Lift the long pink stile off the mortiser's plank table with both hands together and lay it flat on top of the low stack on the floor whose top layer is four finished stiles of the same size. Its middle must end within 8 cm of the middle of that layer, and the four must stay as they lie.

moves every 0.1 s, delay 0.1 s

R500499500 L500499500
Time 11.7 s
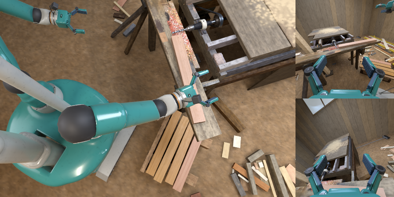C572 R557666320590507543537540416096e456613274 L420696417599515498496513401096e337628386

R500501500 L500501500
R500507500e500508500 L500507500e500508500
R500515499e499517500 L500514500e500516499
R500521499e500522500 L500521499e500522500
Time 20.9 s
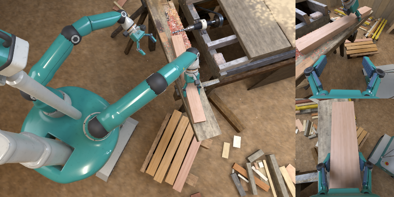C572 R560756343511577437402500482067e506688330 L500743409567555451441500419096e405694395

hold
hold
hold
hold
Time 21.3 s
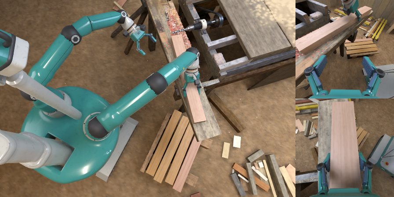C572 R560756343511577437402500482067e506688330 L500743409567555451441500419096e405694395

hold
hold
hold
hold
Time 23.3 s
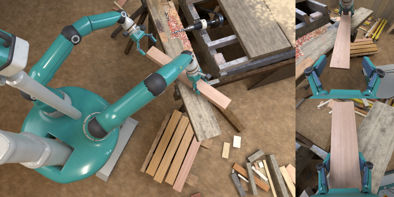C572 R575757352551577461439500421067e504680326 L500743409567555451441500419096e405694395

hold
hold
hold
hold
hold
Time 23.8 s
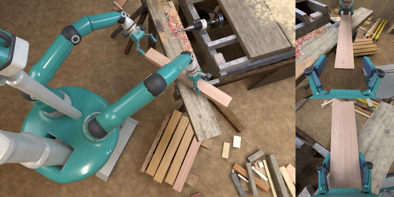C572 R576757353552577462441500419067e504680325 L500743409567555451441500419096e405694395

hold
hold
hold
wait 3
L502510497
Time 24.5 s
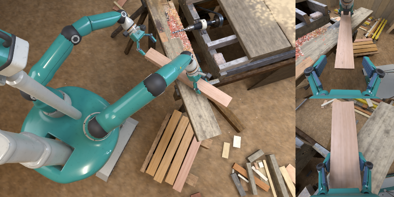C572 R576757353552577462441500419067e504680325 L500743409567555451441500419096e405694395

L505521494
L506525493
L505521494501499500500
L505516494
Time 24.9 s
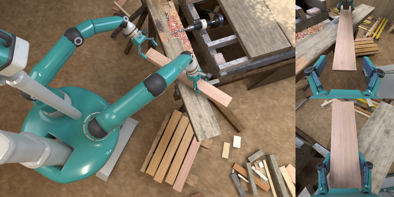C572 R576757353552577463441500419067e504679325 L503753407567555451441500419096e408698395

L506513494
L505509496
L503506497
L501501499500500500500
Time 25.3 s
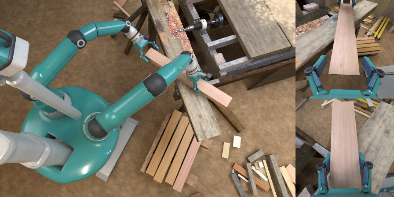C572 R576757353552577463441500419067e504680325 L505758405567556451441500419096e410701394

hold
hold
L499499499500500500460
L499498499500500500460
L499498499500500500460
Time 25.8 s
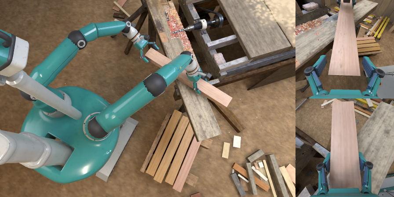C572 R576757353552577463441500419067e504680325 L505758405567556451441500419095e410702394

hold
L500499499500500500460
L500498500500500500460
L500498499500500500490
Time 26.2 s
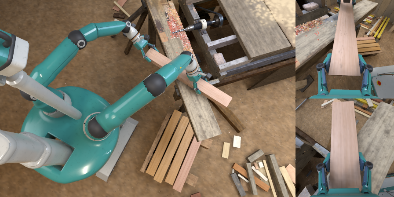C572 R576757353552577463441500419067e504680325 L505758405567556451441500419067e410702394

L500498499500500500490
L500498499500500500490
hold
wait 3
R499485500 L499486499
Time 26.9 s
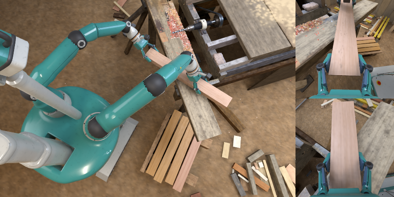C572 R576757353552577463441500419067e504680325 L505758405567556451441500419067e410702394

R498472498 L499474498
R492461489500501500500 L494463491501501499500
R484460478500502500500 L489462483500503500500
R477469465500503501500 L484470474500504500500
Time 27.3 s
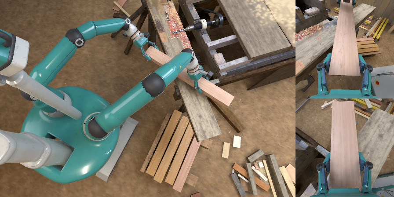C572 R574746350552577462440500420067e500671320 L504747403567556451441500420067e407691393

R472482458500504501500 L481483468500505500500
R469493454500505500500 L480493466500505500500
R469496453500505500500 L480496465500505500500
R469497453500505501500 L480497465500505500500
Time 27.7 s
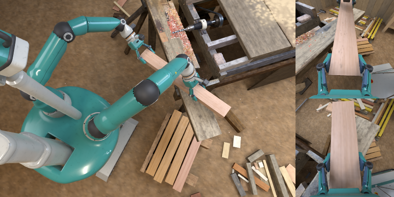C572 R562740332549577459435501424067e493658306 L496742390563556446435500424067e401678389

R469497453500505501500 L480498464500505500500
R468498454500505501500 L480498465500505500500
R468498454500505501500 L480498465500505500500
R469497454500505501500 L481498465500505500500
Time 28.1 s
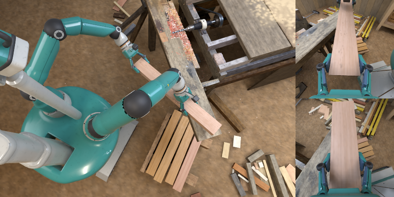C572 R549740312545577455429501429067e485650293 L487741375559556442430500429067e397669385

R469498454499504500500 L481499464500505500500
R470503456500504501500 L482504466500505500500
R473510461500504501500 L484511469500504500500
R481520474 L489522479500503500500
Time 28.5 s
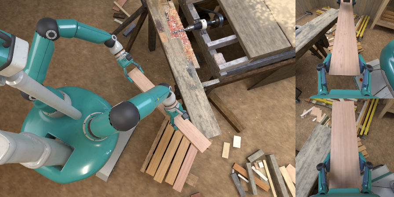C572 R537742293542577452424501434067e476646283 L480743360555556437425500434067e395664381

R490528486499501500500 L494529489
R496529496 L498530496
R498524499 L499524499
R499512500 L499513500
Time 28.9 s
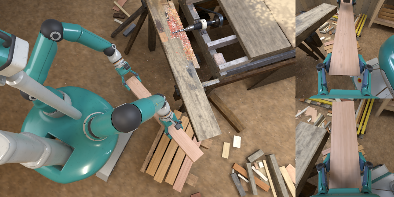C572 R533754288541577451423500436067e484650286 L477755355553556436423500436067e399670383

R499502500
hold
hold
R499497501500499501500
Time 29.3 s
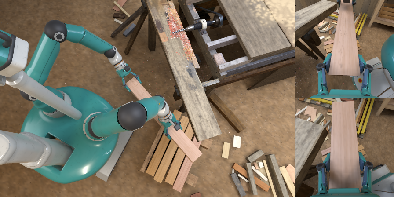C572 R533756288541577451423500436067e485650287 L477757355553556436423500436067e400671383

hold
hold
R499498500 L500499500
hold
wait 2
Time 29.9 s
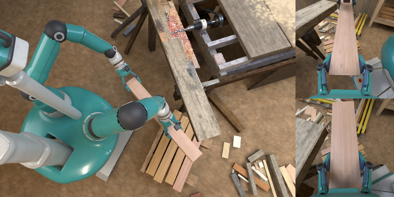C572 R533756288541577451423500436067e485650287 L477758355553556436423499436067e400671384

R499498500 L500499500
R499501500e498503499 L500502500e500503500
R499505500e498507499 L500506500e500507500
R499508500e498511499 L500510500e500511500
R499511500e498514499 L500513500e500514500
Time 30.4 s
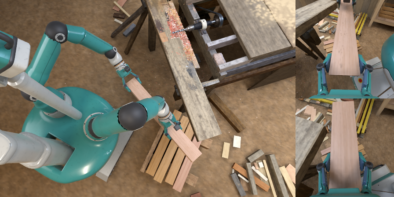C572 R533759288541577451423500436067e485653287 L477761355553556436423499436067e400674384

R499516500e498517499 L500516500e500518500
R499519500e499520499 L500520500e500521500
R499522500e501522500 L500523500e501523500
R499524500e503523501 L500525500e502524501
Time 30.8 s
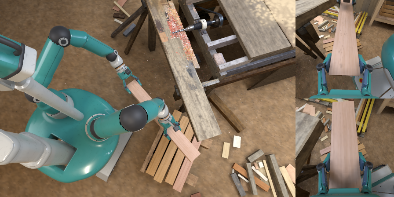C572 R533768288541577451423500436067e485662287 L477770355553556436423499436067e400683384

R499521500e501521500 L500522500e501522500
R499517500e498519499 L500518500e500520500
R499516500e497519499 L500517500e499519499
R499518500e498520499 L500519500e499520499
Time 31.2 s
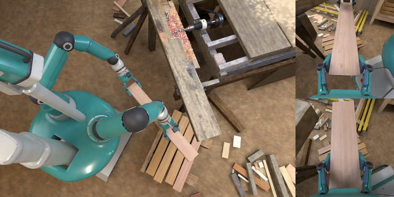C572 R533778288541577451423500436067e486671288 L477779355553556436423499436067e401692384

R499519500e499521499 L500520500e500521500
R499519500e499520499 L500520500e500521500
R499518500e498520499 L500519500e500520500
R499517500e497519498 L500518500e499519499
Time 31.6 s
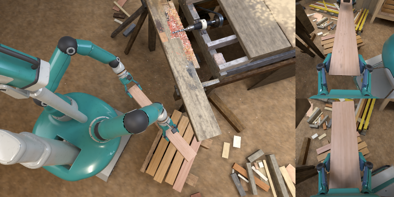C572 R533787288541577451423500436067e486680288 L477789355553556436423499436067e401701384

R499518500e498520499 L500519500e499520500
R499518500e498520499 L500519500e499520500
R499520500e499521499 L500520500e500521500
R499518500e498520499 L500519500e499521500
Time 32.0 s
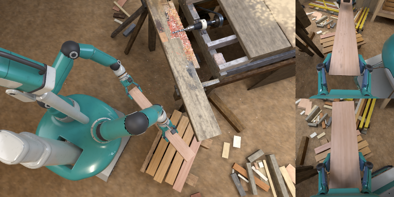C572 R533796288541577451423500436067e486689287 L477798355553556436423499436067e401710384

R499519500e499521499 L500520500e500521500
R499518500e499520499 L500519500e500521500
R499518500e499520499 L500519500e500520500
R499517500e498519499 L500518500e499519500
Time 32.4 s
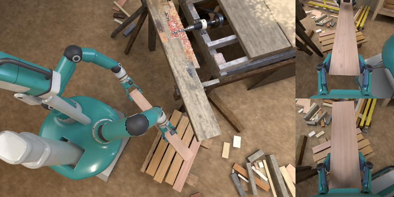C572 R533805288541577451423500436067e486698287 L477807355553556436423499436067e401719384

R499518500e499520499 L500519500e500520500
R499518500e498520499 L500518500e499520500
R499518500e498520499 L500519500e499521500
R499518500e498520499 L500519500e499521500
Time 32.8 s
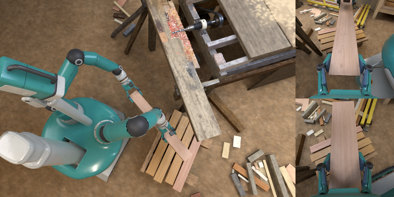C572 R533814288541577451423500436067e486707287 L477815355553556436423499436067e401728384

R499518500e499520499 L500520500e500521500
R499518500e499520499 L500519500e500520500
R499519500e499520500 L500519501e500520500
R499518501e498520499 L500518501e499520500
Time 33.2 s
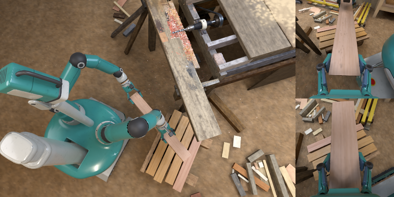C572 R533823288541577451423500436067e486716287 L477825355553556436423499436067e401737384

R499518500e498520499 L500519500e499521500
R499518500e498520499 L500519500e500521500
R499518500e499520499 L500520500e500521500
R499518500e499520499 L500519500e500520500
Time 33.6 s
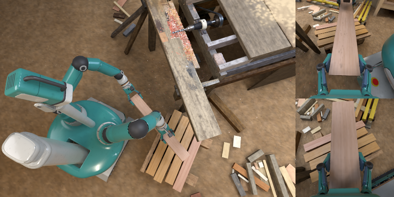C572 R533832288541577451423500436067e486725287 L477833355553556436423499436067e401746384

R500516500e497519498 L500517500e499519499
R499513500e494518497 L500513500e497517498
R499508500e494513497 L500509500e498513498
R499505500e498508499 L500506500e499508499
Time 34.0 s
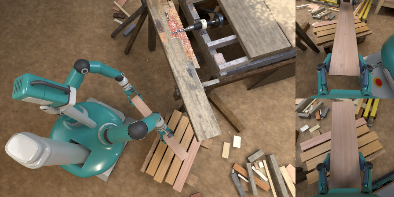C572 R533839288541577451423500436067e484733287 L477840355553556436423499436067e400753383

hold
hold
hold
hold
R504512501 L505513501
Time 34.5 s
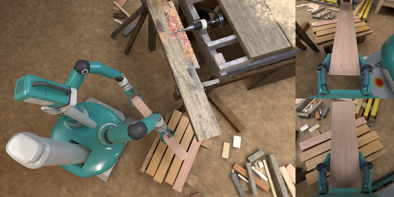C572 R533840288541577451423500436067e485734287 L477841355553556436423499436067e400754383

R510527501 L510527501
R514539501 L514539501
R515541501 L516541501
R516543501 L516544501
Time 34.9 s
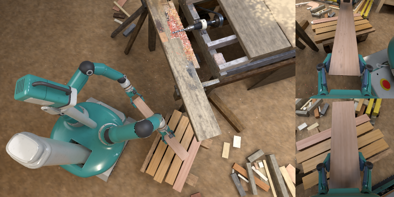C572 R537852288541577451423500436067e498744293 L482854356553556436423499436067e408767386

R515543502 L516544501
R514541501 L514541501
R512539502 L512538501
R509533501 L510534501
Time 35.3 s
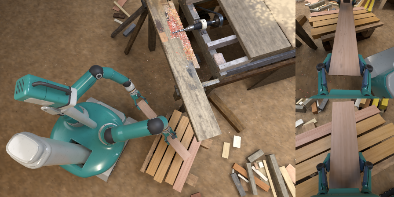C572 R544871288541577451423500436067e511760297 L488873356553556436423499436067e416784387

R506529501 L507530501
R504523501 L504524500
R501518501 L502519500
R500513500 L501514501
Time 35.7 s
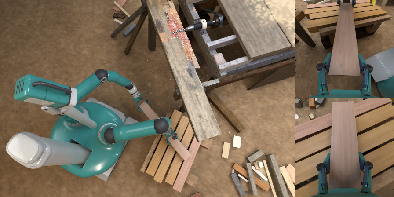C572 R547884288541577451423500436067e517771299 L491885356553556436423499436067e419795387

R499509500 L501509500
L500504500
hold
L500500500
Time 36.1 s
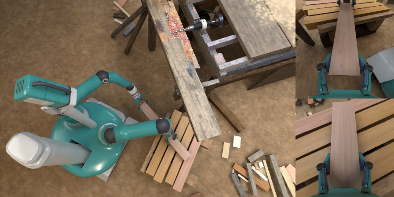C572 R547887288542577451423501436067e518773299 L491889356553555436423500436067e419798387

R499500500
L500500500500500501529
hold
hold
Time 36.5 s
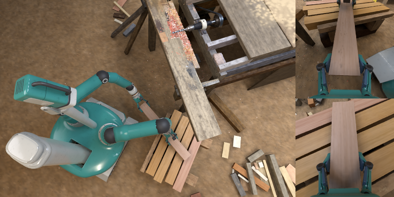C572 R547887288541577451423500436067e518773299 L491889356553555436423500436067e419798387

hold
R499499500
hold
hold
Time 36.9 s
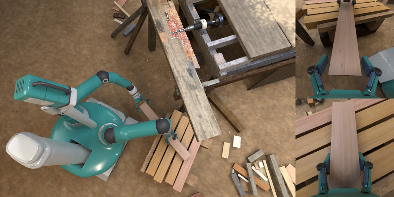C572 R547888288541577451423501436067e518773299 L491889356553556436423500436096e419798387

hold
L499497501
R500499499 L492488509
R501499497 L486478518
R504498489 L485468524
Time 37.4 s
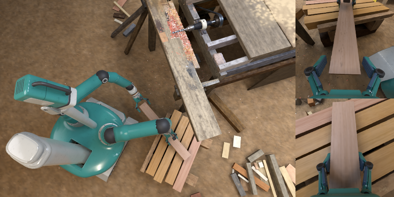C572 R547888288541577452423500436067e518773299 L489886359553556436423500436096e416793390

R509498480499500500500 L486465525
R513498472 L490465523
R515498468498500499500 L493469520500500500500
R516498466 L496473516
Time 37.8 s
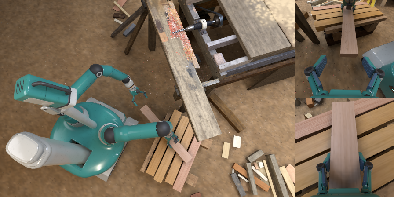C572 R551888280541577452424500435067e518773291 L484872369553556436423500436096e409782394

R516498467 L497479513
R516498467 L499487507
R516498467
R516498467
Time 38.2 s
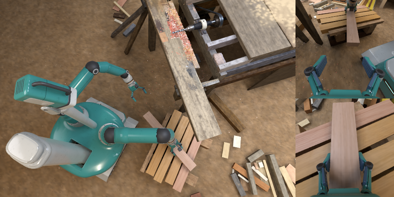C572 R557888266541577451424500435067e518773282 L483865373553556436423500436096e407779395

R515497468 L500499500
R514497471
R512497475
R509497481
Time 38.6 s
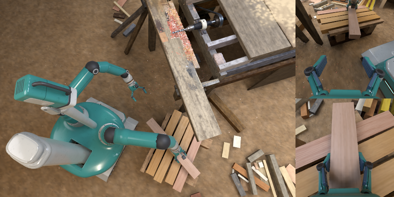C572 R564888253542577451424500435067e517775275 L483865373553556436423500436096e407779395

R506497486
R503498492
hold
R500498500
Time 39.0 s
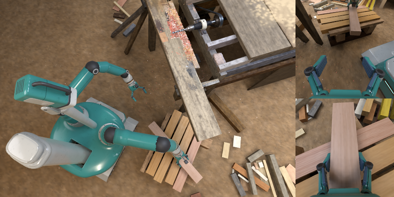C572 R566888247542577451424500435067e517775273 L483865373553556436423500436096e407779395

hold
R500497500499501499500
hold
R500499500500501500529
hold
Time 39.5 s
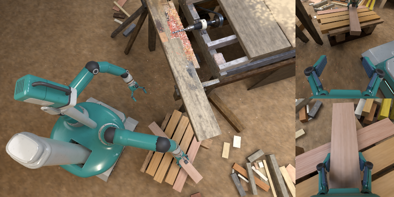C572 R566888248542577451424500435067e517775273 L483865373553556436423500436096e407779395

R500498500
hold
hold
hold
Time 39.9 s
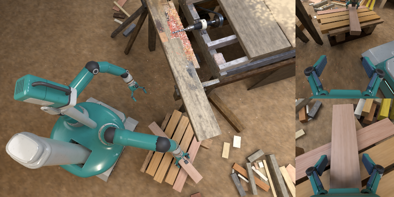C572 R566887247541576451423500436096e517775273 L483865373553556436423500436096e407779395

R496492504
R491479511
R487465515
R486457514
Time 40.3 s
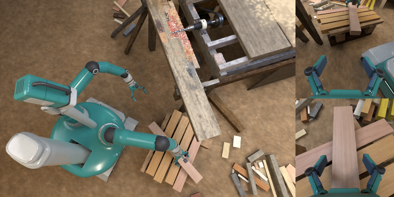C572 R563880251542576451423500436096e514767275 L483865373553556436423500436096e407779395

R487455510
R489458507
R491464504
R493470503
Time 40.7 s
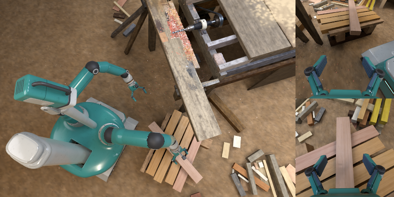C572 R558862255542576451423500436096e505752277 L483865373553556436423500436096e407779395

R495480501
R498490500
R499497500
hold
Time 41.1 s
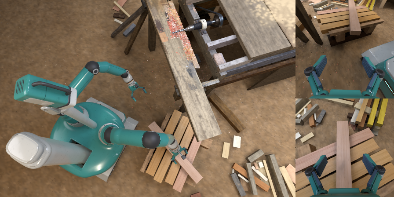C572 R556857255541576451423500436096e501748277 L483865373553556436423500436096e407779395

hold
hold
hold
R501501500
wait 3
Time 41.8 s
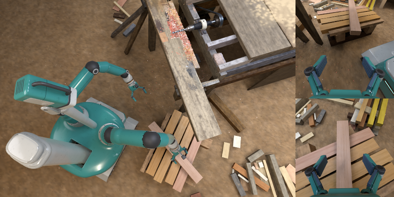C572 R557858255541577451423500436096e502749277 L483865373553556436423500436096e407779395

hold
hold
hold
hold
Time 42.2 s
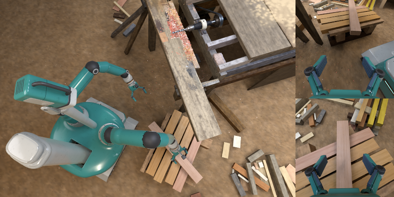C572 R557858255541576451423500436096e501749277 L483865373553556436423500436096e407779395

hold
hold
hold
